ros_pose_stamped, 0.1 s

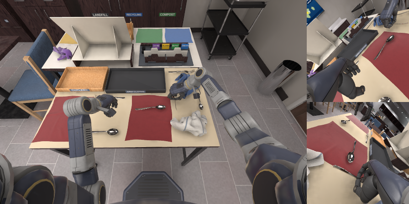R 577 -133 27, 0 0 -100, 13 99 0, 0, tips 18 40 105, 20 53 107, 7 45 64, -10 42 57, -21 41 52. L 450 212 113, 0 0 -100, -97 25 0, 41, tips 14 -19 124, 21 -75 125, 4 -75 125, -13 -75 122, -28 -77 110. Base. Head 0 56. Camera 105 0 706, 56 0 -83, 0 -100 0
right_pose: {position: {x: 0.5772, y: -0.1327, z: 0.0265}, orientation: {x: 0.065, y: 0.998, z: 0.001, w: 0.001}}
right_gripper: {position: 0.0000}
right_thumb: {thumb_x: 0.0178, thumb_y: 0.0397, thumb_z: 0.1053}
right_index: {index_x: 0.0196, index_y: 0.0525, index_z: 0.1072}
right_middle: {middle_x: 0.0066, middle_y: 0.0449, middle_z: 0.0640}
right_ring: {ring_x: -0.0099, ring_y: 0.0418, ring_z: 0.0575}
right_little: {little_x: -0.0215, little_y: 0.0411, little_z: 0.0523}
left_pose: {position: {x: 0.4495, y: 0.2117, z: 0.1126}, orientation: {x: -0.610, y: 0.792, z: -0.003, w: 0.000}}
left_gripper: {position: 0.0410}
left_thumb: {thumb_x: 0.0144, thumb_y: -0.0187, thumb_z: 0.1243}
left_index: {index_x: 0.0211, index_y: -0.0748, index_z: 0.1255}
left_middle: {middle_x: 0.0039, middle_y: -0.0747, middle_z: 0.1250}
left_ring: {ring_x: -0.0127, ring_y: -0.0752, ring_z: 0.1218}
left_little: {little_x: -0.0277, little_y: -0.0772, little_z: 0.1095}
base: {forward: 0.0000, left: 0.0000, turn_left: 0.000}
head: {pan: 0.000, tilt: 0.979}

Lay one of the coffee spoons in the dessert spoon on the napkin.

right_pose: {position: {x: 0.5733, y: -0.1249, z: 0.0387}, orientation: {x: 0.108, y: 0.994, z: 0.001, w: 0.000}}
right_gripper: {position: 0.0001}
right_thumb: {thumb_x: 0.0180, thumb_y: 0.0421, thumb_z: 0.1043}
right_index: {index_x: 0.0196, index_y: 0.0495, index_z: 0.1062}
right_middle: {middle_x: 0.0067, middle_y: 0.0450, middle_z: 0.0639}
right_ring: {ring_x: -0.0101, ring_y: 0.0429, ring_z: 0.0571}
right_little: {little_x: -0.0207, little_y: 0.0403, little_z: 0.0531}
left_gripper: {position: 0.0409}
left_thumb: {thumb_x: 0.0145, thumb_y: -0.0185, thumb_z: 0.1243}
left_middle: {middle_x: 0.0039, middle_y: -0.0747, middle_z: 0.1249}
left_ring: {ring_x: -0.0127, ring_y: -0.0753, ring_z: 0.1218}
left_little: {little_x: -0.0276, little_y: -0.0765, little_z: 0.1095}
base: {forward: -0.0002, left: 0.0002, turn_left: 0.000}
